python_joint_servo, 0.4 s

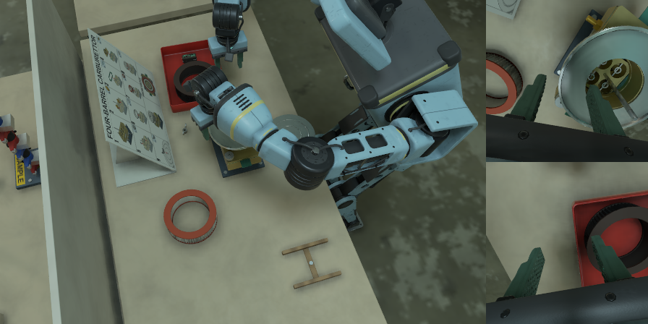R joints 131 52 -95 118 -81 91 -25, 448 -226 152, 0 1 -100, 100 1 0, 60. L joints 130 10 -91 74 100 -94 -8, 557 20 187, 0 0 -100, -95 -31 0, 51. Torso joints 375. Base. Camera 664 686 1236, -13 -46 -88, -96 28 -1
right.servo_j([2.293, 0.902, -1.650, 2.053, -1.412, 1.582, -0.437])
right.gripper.move(0.060)
left.servo_j([2.277, 0.182, -1.588, 1.297, 1.749, -1.637, -0.132])
left.gripper.move(0.051)
torso.move(0.375)
base.move(0.000, 0.000, 0.000)

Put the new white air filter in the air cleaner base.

right.servo_j([2.292, 0.903, -1.651, 2.053, -1.413, 1.581, -0.437])
left.servo_j([2.232, 0.237, -1.654, 1.179, 1.724, -1.580, 0.030])
left.gripper.move(0.043)
